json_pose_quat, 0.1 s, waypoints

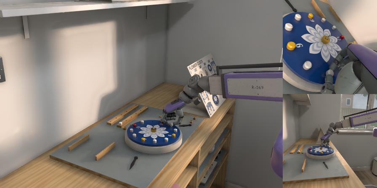R 613 -121 57, 0 0 -100, 83 56 0, 0, tips 17 34 104, 18 61 105, 7 35 81, -8 30 74, -18 31 66. Base. Camera 69 958 650, 52 -79 -34, -83 -55 1
{"arm": {"position": [0.613, -0.121, 0.057], "rotation": [0.001, -0.468, -0.884, 0.001], "gripper": 0.000, "thumb": [0.017, 0.034, 0.104], "index": [0.018, 0.061, 0.105], "middle": [0.007, 0.035, 0.081], "ring": [-0.008, 0.030, 0.074], "little": [-0.018, 0.031, 0.066]}, "base": [0.000, 0.000, 0.000]}

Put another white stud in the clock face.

{"arm": {"position": [0.613, -0.121, 0.055], "rotation": [0.001, -0.470, -0.883, 0.001], "gripper": 0.001, "thumb": [0.017, 0.035, 0.103], "index": [0.019, 0.060, 0.104], "middle": [0.007, 0.035, 0.082], "ring": [-0.009, 0.030, 0.073], "little": [-0.017, 0.031, 0.067]}, "base": [-0.001, 0.000, 0.000]}
